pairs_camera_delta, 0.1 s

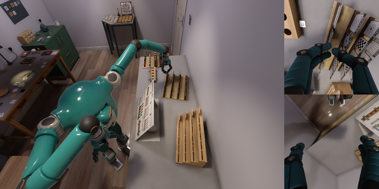R -174 264 685, 9 65 75, 61 -63 47, 126, tips 0 -75 146, 12 74 147, -12 74 147. L 248 -226 1375, 18 73 66, 98 -12 -13, 0, tips 0 9 142, 12 -8 144, -12 -8 144. Base. Camera 1041, -8 -65 -76

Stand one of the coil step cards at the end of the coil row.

R: position x=+0 y=+0 z=+0 | L: position x=+1 y=+6 z=+6 rotation rx=+4.3 ry=+5.8 rz=+5.2 grip=+14 thumb thumb_x=+0 thumb_y=+7 thumb_z=+5 index index_x=+0 index_y=-7 index_z=+3 middle middle_x=+0 middle_y=-7 middle_z=+3 | base forward=+0 left=+0 turn_left=+0.0
